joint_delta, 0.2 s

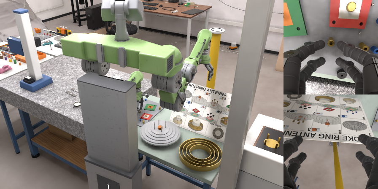R joints 2 26 85 6 111 158 20, 591 -213 344, 0 0 -100, 0 100 0, 100, tips 18 -58 146, 18 58 147, -18 58 147, -18 -58 147. L joints 0 -12 51 59 42 -122 48, 491 194 39, 0 0 -100, -100 -10 0, 20, tips 18 18 147, 18 -18 147, -18 -18 147, -18 18 147. Torso joints 827. Base. Camera -971 -641 1139, 76 41 -50, 47 -88 -2

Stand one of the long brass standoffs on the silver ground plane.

R500499501500500500500501t500500501i500500500m500500500r500500500 L500506484496487522487501t500500500i500500500m500500500r500500500 B500500500
